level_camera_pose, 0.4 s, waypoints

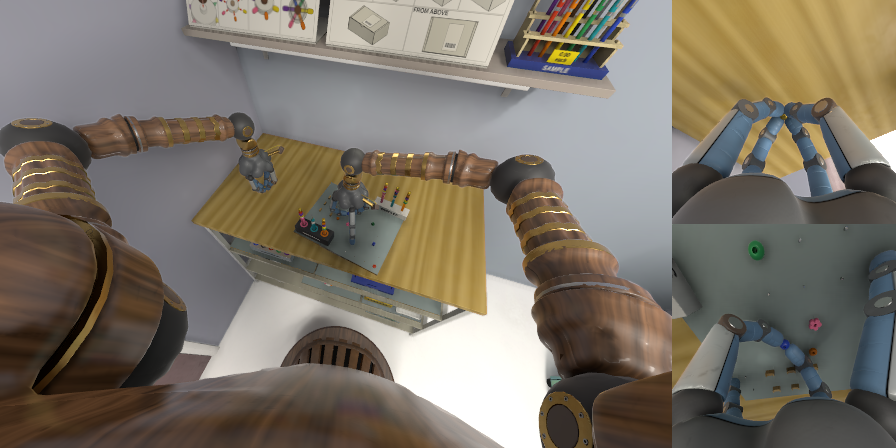R 53 763 535, -1 100 0, -100 -1 -7, 11, tips 0 -15 163, 133 0 168, 0 16 163, -132 0 168. L -304 717 648, 0 100 0, 97 0 -22, 8, tips 0 13 177, 13 1 178, 0 -14 178, -14 1 178. Base. Camera 1618, 0 84 54, 100 0 0
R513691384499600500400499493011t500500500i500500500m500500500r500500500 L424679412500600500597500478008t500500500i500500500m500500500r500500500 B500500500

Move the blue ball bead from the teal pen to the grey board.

R513691384499600500400499493018t500497500i499500501m500503500 L424679412500600500597500478000t499495497i495500497m500505497r504500498 B500501500
